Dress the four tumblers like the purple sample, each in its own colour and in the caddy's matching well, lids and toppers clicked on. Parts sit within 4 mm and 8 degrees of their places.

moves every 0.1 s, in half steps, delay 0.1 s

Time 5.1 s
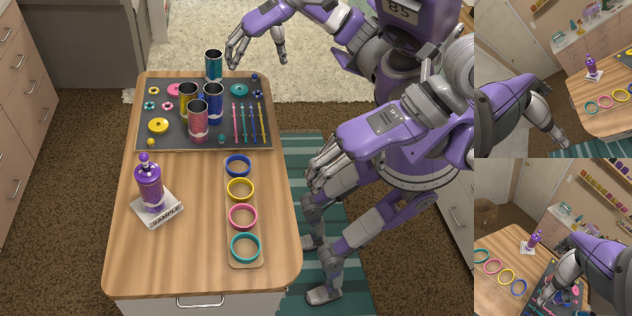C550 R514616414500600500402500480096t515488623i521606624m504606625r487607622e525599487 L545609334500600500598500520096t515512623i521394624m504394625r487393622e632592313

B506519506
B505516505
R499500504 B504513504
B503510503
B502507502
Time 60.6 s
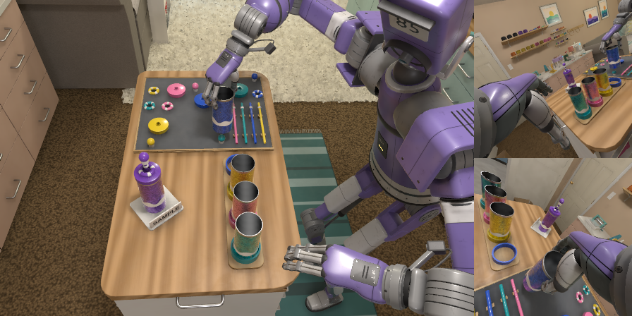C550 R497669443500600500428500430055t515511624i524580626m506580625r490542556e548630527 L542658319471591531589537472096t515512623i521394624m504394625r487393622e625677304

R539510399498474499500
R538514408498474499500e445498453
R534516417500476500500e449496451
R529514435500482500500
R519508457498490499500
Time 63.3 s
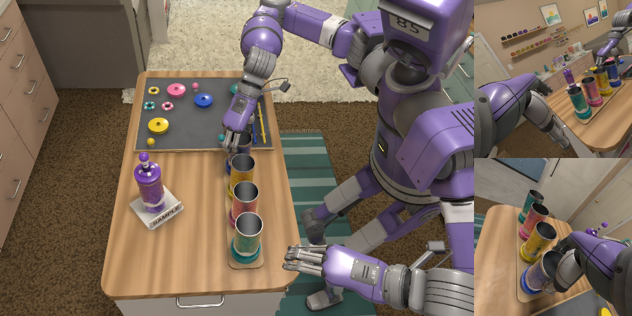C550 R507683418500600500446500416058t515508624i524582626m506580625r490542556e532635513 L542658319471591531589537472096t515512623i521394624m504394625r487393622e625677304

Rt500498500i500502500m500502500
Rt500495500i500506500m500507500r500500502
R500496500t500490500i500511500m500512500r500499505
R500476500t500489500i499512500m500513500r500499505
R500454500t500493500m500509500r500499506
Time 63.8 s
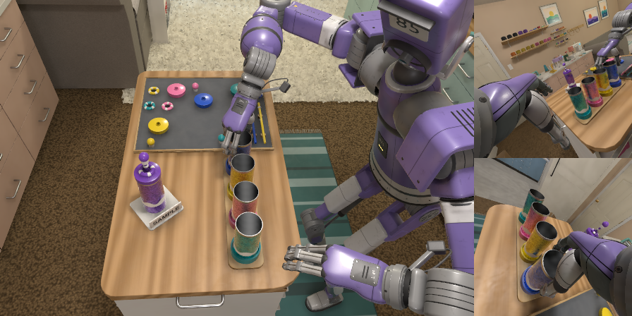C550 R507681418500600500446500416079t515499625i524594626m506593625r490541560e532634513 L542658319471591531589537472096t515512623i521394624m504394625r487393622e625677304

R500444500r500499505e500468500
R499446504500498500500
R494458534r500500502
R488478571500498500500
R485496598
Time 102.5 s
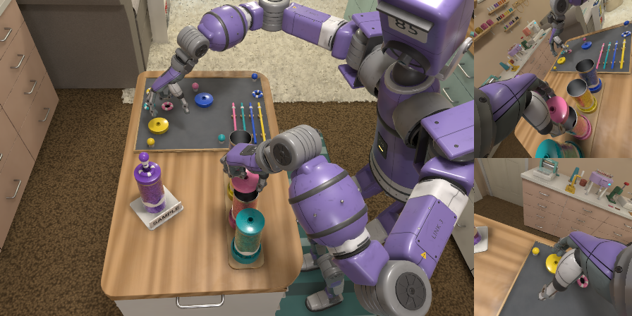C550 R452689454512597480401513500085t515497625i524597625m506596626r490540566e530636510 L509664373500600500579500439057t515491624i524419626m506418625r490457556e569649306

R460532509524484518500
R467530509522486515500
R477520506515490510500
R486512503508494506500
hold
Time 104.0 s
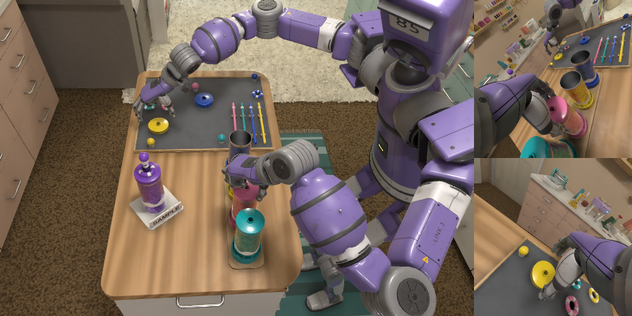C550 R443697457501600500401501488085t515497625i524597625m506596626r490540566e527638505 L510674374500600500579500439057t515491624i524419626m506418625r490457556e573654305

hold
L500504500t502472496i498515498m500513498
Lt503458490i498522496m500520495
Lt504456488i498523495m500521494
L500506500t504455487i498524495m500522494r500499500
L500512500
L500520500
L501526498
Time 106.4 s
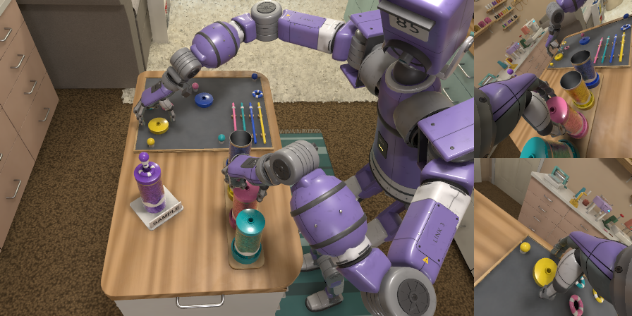C550 R443703458501600500401501488077t515500624i523591625m506592625r490540566e527641504 L510674373500600500579500439060t515494624i525419625m506418625r490457556e573654305

R500524500t500506500i500494500 Lt500501500i500498500m500498500
R500508500i500494500m500495500 Lt500501500i500498500m500497500
Rt500505500i500494500m500495500 Lt500506500i500493500m500492500r500502504
Rt500505500i500494500m500495500 L499496502t500509500i499487500m500487500r500503506
Rt500505500i500495500m500495500 L499472502t500509500i499488500m500488500r500503507
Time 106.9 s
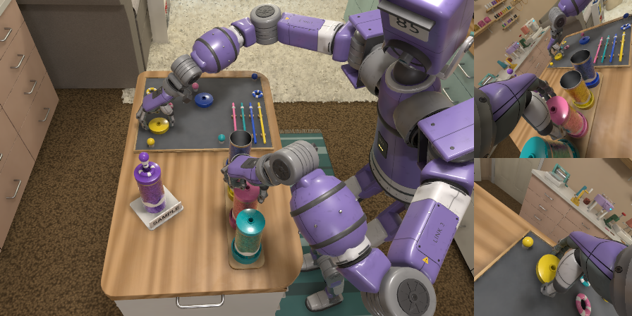C550 R443707458501600500401501488061t515507624i524582625m506584625r490540566e527642504 L510674373500600500579500439075t515500624i524410625m507409625r490459560e573654305

Rt501500500i500500501m500495500 L503448495t500504500m500494500r500501505
Ri500501500m500499500 L518446473505496503500r500500504
Rt500509500i500496500m500498500r500500499 L534458446512490508500
R501500498t500519499i499491499m500494499r500500497 L546468425515488510500e604480442
Rt500525497i499488498m500490498 L552474412517486511500
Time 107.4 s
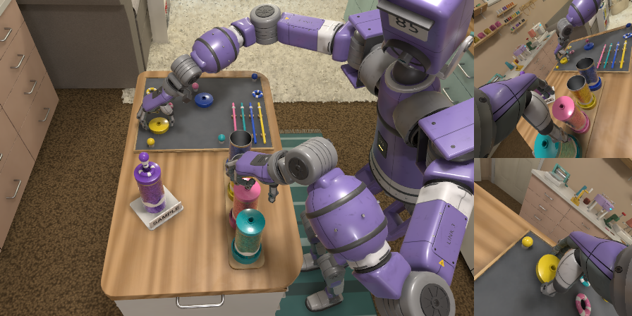C550 R443707458501600500401501488058t515509624i524582626m506582625r490540565e527642504 L516663364495600506582508444085t515504624i524403625m507403625r490460566e584649297

Ri499488499r500500497 L553480410518486510500
Ri499487499m500488498r500500497 L553484410518486510500
L553486410518486510500
Rt502523498r500500497 L554488409517486511500
L553490408517486511500e648382527
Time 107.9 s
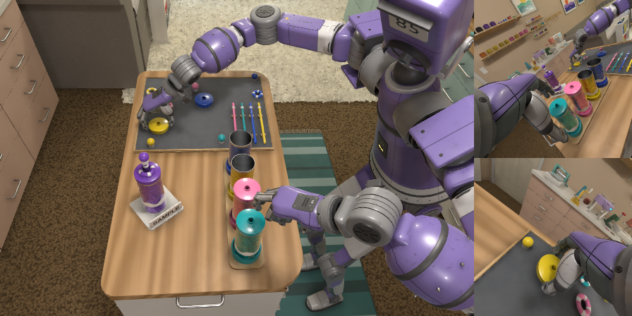C550 R443707457501600500401501488057t514509624i524581626m506581625r490540560e527642504 L530658341484596521587524457085t515504624i524403625m507403625r490460566e625631291

Rt502523497r500501497 L551494407515486510500
R500500500502500501500 L546496410515486510500
L541500421513488509500
Rt502524497m500489498r500501498 L531502444510490507500
L522502464507494504500
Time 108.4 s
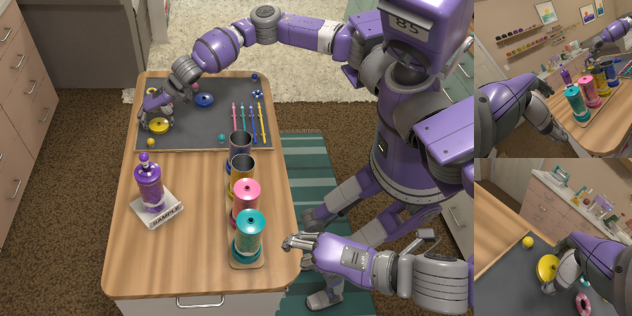C550 R443707458500600500401500488057t515509624i524581626m506581625r490542557e527642504 L541657321472591530588536471085t515504624i524403625m507403625r490460566e648618299

L510502482
hold
hold
L500500500
hold
hold
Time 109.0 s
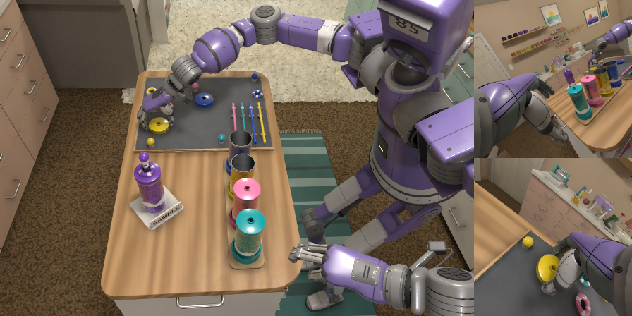C550 R443707458500600500401500488057t515509624i524581626m507581625r490542556e527642504 L542657318471591531588538472085t515504624i524403625m507403625r490460566e649619300

R500498500
R500486500
R502468497500498500500e501480506
R518452481500494500500
R535442463500488500500
R550440444500482500500
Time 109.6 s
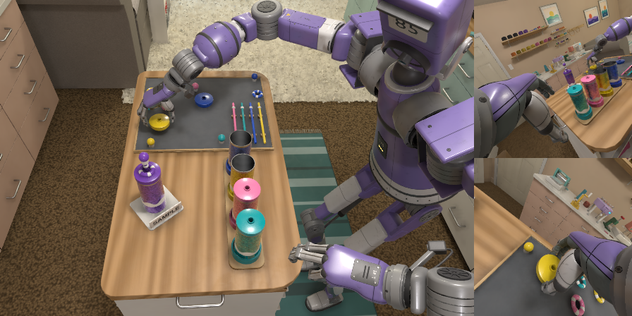C550 R447697454500600500401500484057t515509624i524581626m507581625r490542556e527638506 L542657319471591531588538472085t515504624i524403625m507403625r490460566e649619300

R558446435500480500500
R563448432498478499500
R566452431498478499500e500476500
R567456429501476498500
R567458429501476498500
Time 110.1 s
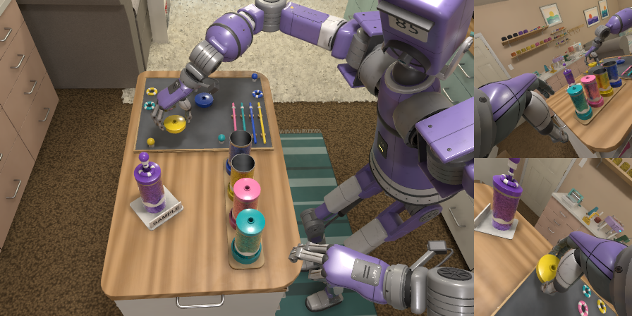C550 R465683434500600501407500463057t515509624i524581626m507581625r490542556e528632508 L542657319471591531588538472085t515504624i524403625m507403625r490460566e649619300

R570460429499476497500
R570458432498478499500
R569462433500478500500e490478483
R569462433500476500500e487476477
R572464433499476497500e484478470
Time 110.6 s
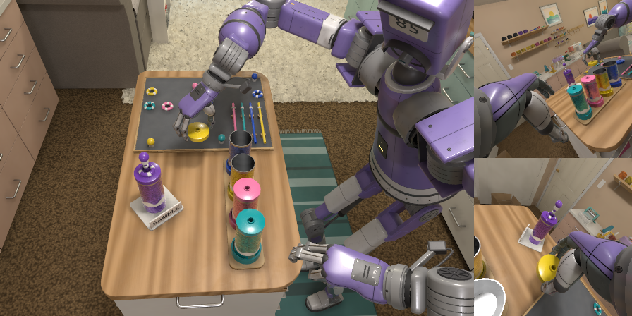C550 R481674418499600500416500446057t515509624i524581626m507581625r490542556e526628503 L542657319471591531588537472085t515504624i524403625m507403625r490460566e649619300

R573464431499476497500e484478467
R572466435500478500500
R574466434500478500500
R570476439500478500500
R561480445498480499500
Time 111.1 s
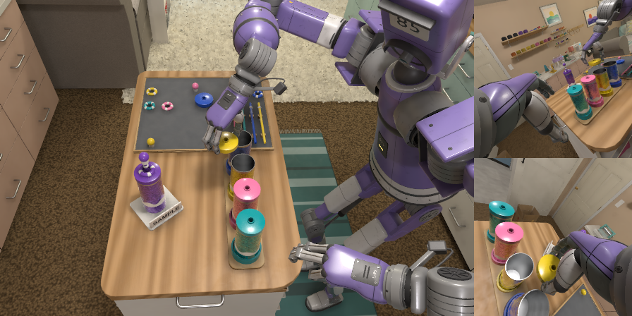C550 R502665400499600500430500429057t515509624i524581626m507581625r490542556e521622494 L542657318471591531588537472085t515504624i524403625m507403625r490460566e649618300

R548490460498486499500t503524497r500501500
R532496474500490500500
R513500487
hold
R500500500
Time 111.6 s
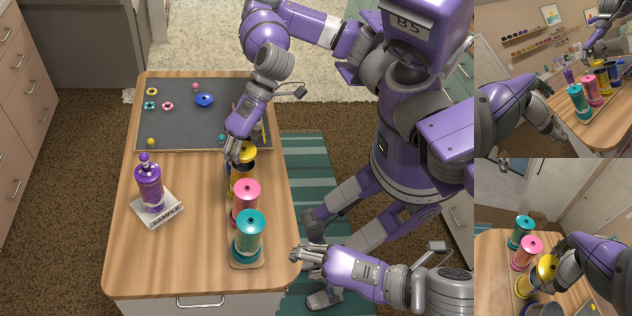C550 R508664395499600500434500425057t516509625i524581626m507581625r490543556e519621489 L542657319471591531588537472085t515504624i524403625m507403625r490460566e649618300

hold
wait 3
R501518503e501502503
R502536504
R504540505
R503532502
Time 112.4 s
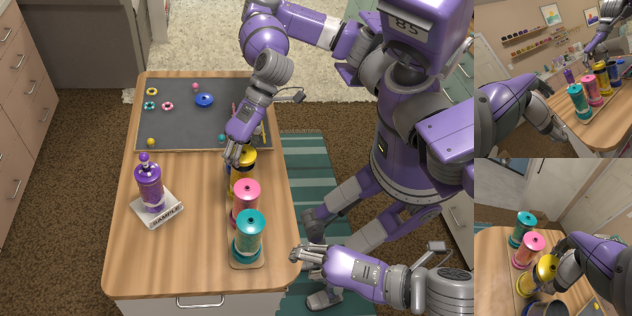C550 R508669395500600500434500425057t516509625i524581626m507581625r490543556e519624490 L542657318471591531588538472085t515504624i524403625m507403625r490460566e649619300

R502530501t500524497
R500522500
R500514500
hold
hold
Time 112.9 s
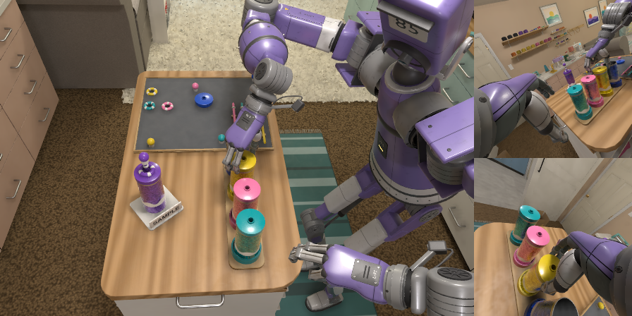C550 R509674395499600500434500425057t515509624i524581626m507581625r490543556e519626490 L542657318471591531588538472085t515504624i524403625m507403625r490460566e649619300

Rt502529496i498486498m499487497
Rt504542489i497479496m499480494
Rt504544488i497478495
R499504502t504545487i498476495m500478493
R499510502
R500518500
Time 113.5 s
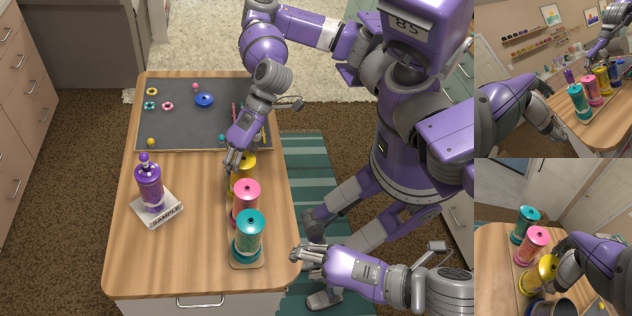C550 R509674395499600500434500425056t515510624i524581625m506581625r490543556e519627490 L542657318471591531588538472085t515504624i524403625m507403625r490460566e649619300

R500524500
R499526502
R499528502
R501526503
R501516503
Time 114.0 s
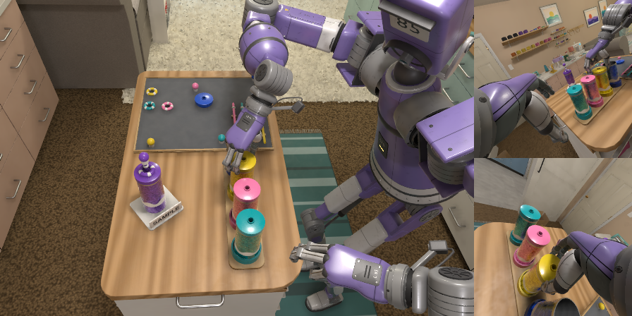C550 R509675395499600500434499425056t515509624i524580625m506580624r490543556e519627490 L542657319471591531588538472085t515504624i524403625m507403625r490460566e649619300

R501506503
R501496503
R501486503
R499486502
R500490500
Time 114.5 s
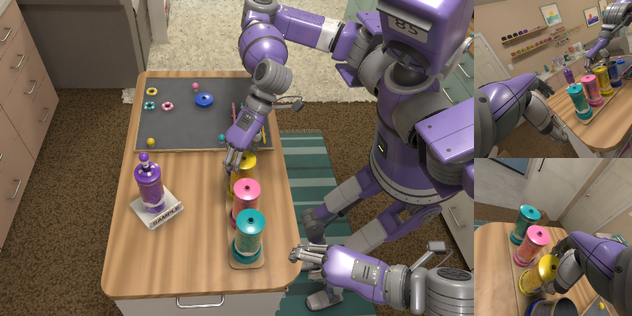C550 R509673396500600500434500425056t515509624i524580625m506580625r490543556e519626490 L542657319471591531588538472085t515504624i524403625m507403625r490460566e649619300

hold
hold
hold
R500506500t501524497i499489499m500489498e501494498
R500512500t501500500i500499500m500499500
Rt500499500i500501500m500501500
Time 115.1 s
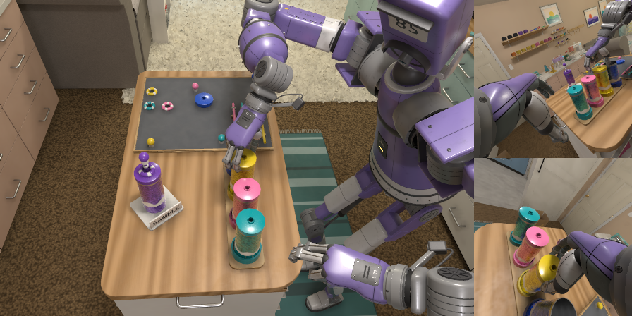C550 R509674396499600500434500425058t515508624i525580625m506580625r490543556e519626490 L542657318471591531588538472085t515504624i524403625m507403625r490460566e650618300

Rt500499500i500501500m500501500
Rt500499500i500502500m500502500
Rt500499500i500503500m500503500
Rt500494500i499508500m500508500r500498504
R500496500t500491500i499513500m500513500r500499505
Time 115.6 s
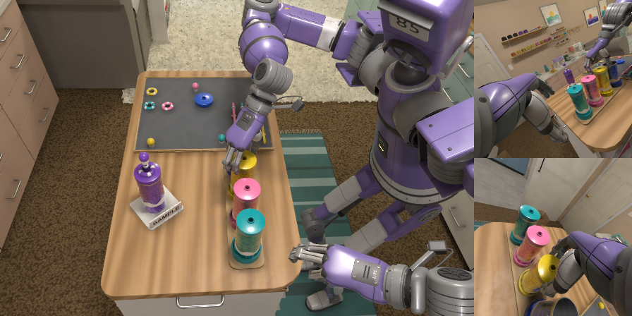C550 R509674396499600500434500425067t515504624i524585625m506585625r490542557e519626490 L542657318471591531588538472085t515504624i524403625m507403625r490460566e649619300

R500472500t500491500i499512500m500512500r500499505
R497450505500502500500t500496500i500506500m500507500r500499505
R488454533500510500500m500502500r500499505
R474476564501518498500r500499504
R465498592499522497500
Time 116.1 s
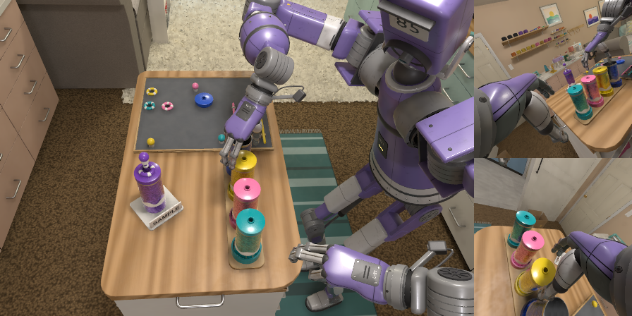C550 R507666400499600500431500428086t515496624i524597626m506597625r490541565e522622495 L542657318471591531588538472085t515504624i524403625m507403625r490460566e649619300

R461512601500526500500e545512581
R461522601500526500500e548516576
R461524601500526500500e553514572
R464528604500526500500
R466526600502526501500
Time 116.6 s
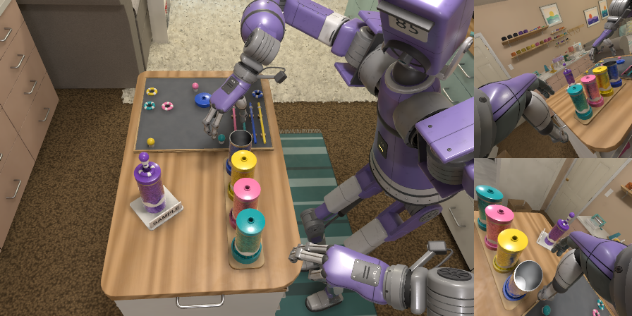C550 R497670426500600499416500446086t515496624i524597626m506597625r490540566e535627516 L542657318471591531588538472085t515504624i524403625m507403625r490460566e650619300

R467532599503526499500
R465534602500526500500
R469534600500526500500
R470538602502526501500
R469540600502524501500
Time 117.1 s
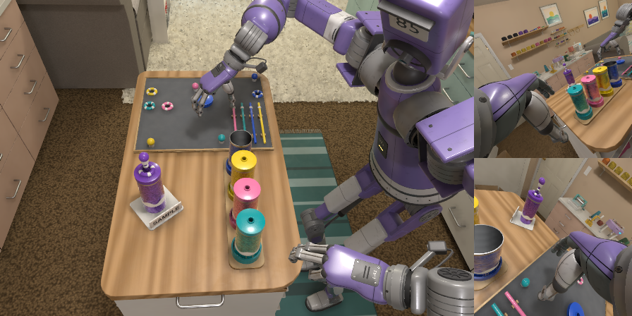C550 R487680455500600500405500469086t515496624i524597626m506597625r490540566e550632528 L542657319471591531588538472085t515504624i524403625m507403625r490460566e649619300

R469542600500524500500
R473544597500524500500
R476546597500524500500
R477546591500522500500
R480542580502520501500
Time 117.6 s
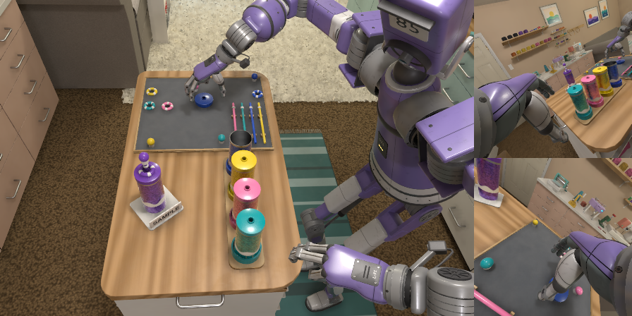C550 R480690479500600499401500488086t515496624i524597626m506597625r490540566e561635534 L542657318471591531588538472085t515504624i524403625m507403625r490460566e649619300

R487532559502516501500
R490522539500510500500
R495512521
hold
hold
